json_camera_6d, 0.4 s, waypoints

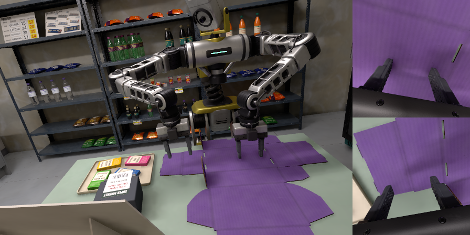R 13 129 767, 23 91 34, 97 -19 -15, 66. L 275 135 784, 15 93 35, 99 -12 -11, 66. Base. Camera 457, -15 -92 -35
{"right": {"position": [0.013, 0.129, 0.767], "rotation": [0.068, -0.364, 0.929, 0.971, -0.188, -0.145], "gripper": 0.066}, "left": {"position": [0.275, 0.135, 0.784], "rotation": [0.058, -0.358, 0.932, 0.988, -0.115, -0.106], "gripper": 0.066}, "base": [0.000, 0.000, 0.000]}

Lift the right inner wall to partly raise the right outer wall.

{"right": {"position": [-0.028, 0.170, 0.810], "rotation": [0.066, -0.370, 0.927, 0.972, -0.184, -0.143], "gripper": 0.066}, "left": {"position": [0.278, 0.147, 0.791], "rotation": [0.056, -0.362, 0.930, 0.988, -0.114, -0.104], "gripper": 0.066}, "base": [0.000, 0.000, 0.000]}
